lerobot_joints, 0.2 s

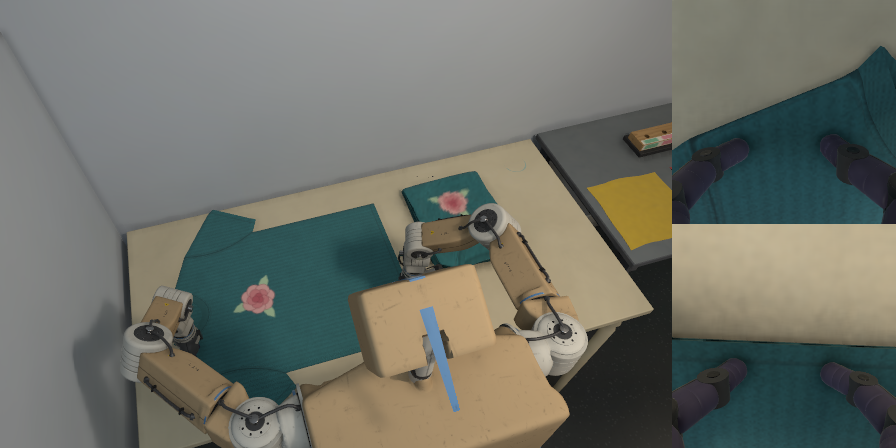R joints 90 10 -129 76 -51 8 -20, 420 -180 18, 0 0 -100, -100 0 0, 51, tips 0 -34 146, 0 33 146. L joints 87 44 -124 69 -54 9 -61, 420 441 19, 0 0 -100, 100 0 0, 50, tips 0 34 146, 0 -33 147. Torso joints 535. Base. Camera -274 209 1409, 59 -15 -80, -28 -96 -3
{"right_j1.pos": 89.7, "right_j2.pos": 9.5, "right_j3.pos": -129.3, "right_j4.pos": 76.4, "right_j5.pos": -51.2, "right_j6.pos": 7.5, "right_j7.pos": -20.1, "right_grip.pos": 40, "right_thumb_x.pos": 0.0, "right_thumb_y.pos": -33.9, "right_thumb_z.pos": 145.9, "right_index_x.pos": 0.0, "right_index_y.pos": 33.2, "right_index_z.pos": 146.4, "left_j1.pos": 86.5, "left_j2.pos": 44.1, "left_j3.pos": -123.8, "left_j4.pos": 69.1, "left_j5.pos": -54.1, "left_j6.pos": 9.2, "left_j7.pos": -61.2, "left_grip.pos": 40, "left_thumb_x.pos": 0.0, "left_thumb_y.pos": 33.7, "left_thumb_z.pos": 146.2, "left_index_x.pos": 0.0, "left_index_y.pos": -32.9, "left_index_z.pos": 146.6, "t1.pos": 535.0, "forward.pos": 0.0, "left.pos": 0.0, "turn_left.pos": 0.0}

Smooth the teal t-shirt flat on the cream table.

{"right_j1.pos": 89.2, "right_j2.pos": 9.3, "right_j3.pos": -129.5, "right_j4.pos": 75.6, "right_j5.pos": -50.9, "right_j6.pos": 7.6, "right_j7.pos": -20.4, "right_grip.pos": 40, "right_thumb_x.pos": 0.0, "right_thumb_y.pos": -34.1, "right_thumb_z.pos": 145.9, "right_index_x.pos": 0.0, "right_index_y.pos": 33.6, "right_index_z.pos": 146.5, "left_j1.pos": 85.9, "left_j2.pos": 43.6, "left_j3.pos": -123.8, "left_j4.pos": 68.0, "left_j5.pos": -53.6, "left_j6.pos": 9.5, "left_j7.pos": -61.5, "left_grip.pos": 40, "left_thumb_x.pos": 0.0, "left_thumb_y.pos": 33.3, "left_thumb_z.pos": 146.5, "left_index_x.pos": 0.0, "left_index_y.pos": -33.2, "left_index_z.pos": 146.8, "t1.pos": 535.0, "forward.pos": 0.0, "left.pos": 0.0, "turn_left.pos": 0.0}
